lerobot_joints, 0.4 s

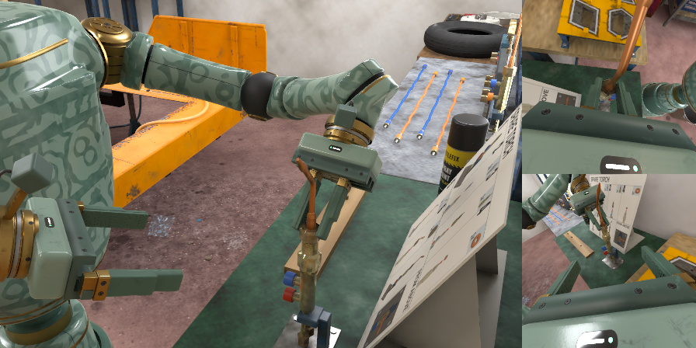R joints 87 72 -85 139 -131 30 -155, 426 -114 287, 54 75 -37, 81 -58 0, 110. L joints 74 28 -52 76 133 -103 -22, 540 75 230, -9 -70 -71, -99 12 1, 26. Torso joints 373. Base. Camera 719 -433 602, -39 78 -48, 90 44 -1
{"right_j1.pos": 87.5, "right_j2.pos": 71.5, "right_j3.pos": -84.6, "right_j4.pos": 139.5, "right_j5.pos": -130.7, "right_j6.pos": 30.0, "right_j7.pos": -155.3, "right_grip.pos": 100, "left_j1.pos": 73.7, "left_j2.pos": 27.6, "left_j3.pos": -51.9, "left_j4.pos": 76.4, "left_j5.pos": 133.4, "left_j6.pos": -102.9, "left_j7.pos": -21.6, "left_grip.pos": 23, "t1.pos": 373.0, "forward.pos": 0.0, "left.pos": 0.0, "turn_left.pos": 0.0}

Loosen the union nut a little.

{"right_j1.pos": 87.5, "right_j2.pos": 71.5, "right_j3.pos": -84.6, "right_j4.pos": 139.3, "right_j5.pos": -130.4, "right_j6.pos": 30.0, "right_j7.pos": -155.4, "right_grip.pos": 100, "left_j1.pos": 70.0, "left_j2.pos": 37.7, "left_j3.pos": -57.2, "left_j4.pos": 109.9, "left_j5.pos": 87.2, "left_j6.pos": -81.2, "left_j7.pos": 39.5, "left_grip.pos": 0, "t1.pos": 372.6, "forward.pos": 0.1, "left.pos": -0.2, "turn_left.pos": -0.1}
